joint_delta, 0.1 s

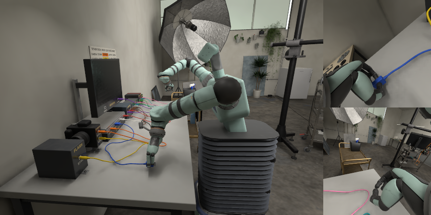R joints 144 82 -130 117 -139 143 -34, 444 -408 141, 29 -40 -87, -82 -58 0, 0, tips 14 32 90, 15 48 92, 5 36 62. L joints 124 104 -127 116 -147 97 -75, 461 511 18, 13 0 -99, 3 -100 0, 1, tips 15 -28 91, 16 -47 92, 6 -37 53. Torso joints 133. Base. Camera 346 1099 423, 10 -96 -27, -99 -10 -2

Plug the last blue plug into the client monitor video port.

R500500500500500500500501t501500501i500500500m500500500 L497537504516483447437499t503478485i505521482m500500501 B500500500
